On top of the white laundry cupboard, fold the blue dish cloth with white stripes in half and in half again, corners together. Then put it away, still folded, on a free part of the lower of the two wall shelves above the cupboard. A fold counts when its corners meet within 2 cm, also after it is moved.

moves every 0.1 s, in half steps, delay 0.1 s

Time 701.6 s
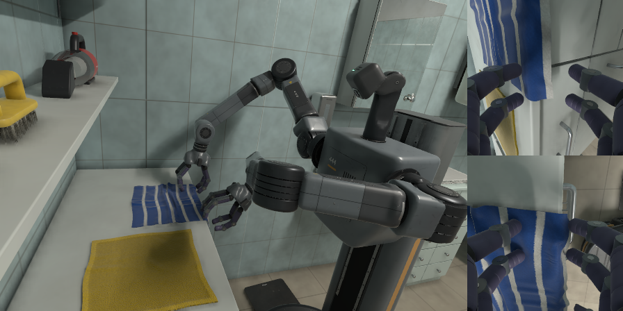C520 R467638524485599495594516531058t523462676i522539676m478539676r478462676e556509560 L495643474427564476561577520058t522538676i522461676m478461676r478539676e534561392

R502504501
hold
R500504500
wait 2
R500504500
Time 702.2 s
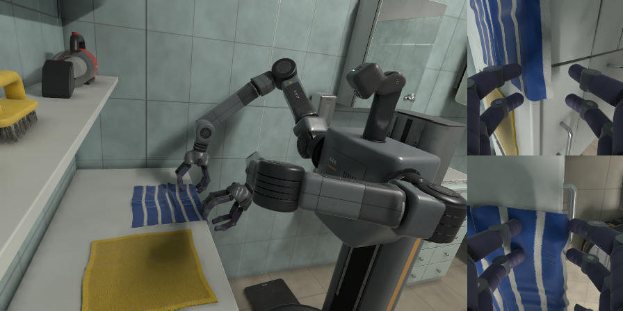C520 R467638524484599495594517531058t523462676i522539676m478539676r478462676e556510560 L495643474427564476561577520058t522538676i522461676m478461676r478539676e534561392

R490504497
R477504494
R469502490
R466500490r500496501
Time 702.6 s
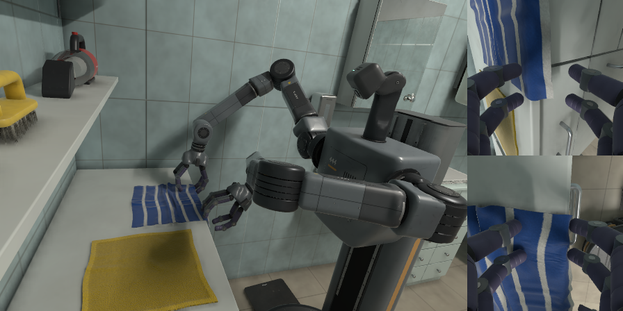C520 R465638523485599495594516531059t523462676i522540676m478540676r478464675e554510560 L496643474427564476561577520058t522538676i522461676m478461676r478539676e534561392

R461500488i500495499r500494501
R459500487t499501500i500497499m500497499r500498501
R465500489t499507498i500485498m500485498r500510498 L496502499
R472500493t500515496i500468495m500468495r500523494 L494502498
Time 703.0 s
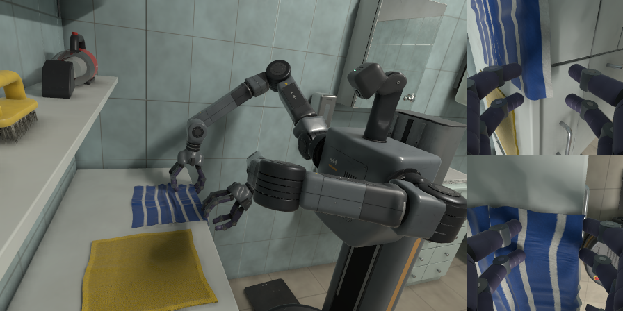C520 R461638522487599496594514531076t522462676i522557676m478558676r478463676e549512558 L496643475427564476560577520058t522538676i522461676m478461676r478539676e534561392

R477500494t500522493i500452491m500452491r500533489
Rt500519494i500449489m500449489r500529489
Rt500508498i500457492m500457492r500512496
R463494488t500498502i500467495m500467495r500496504
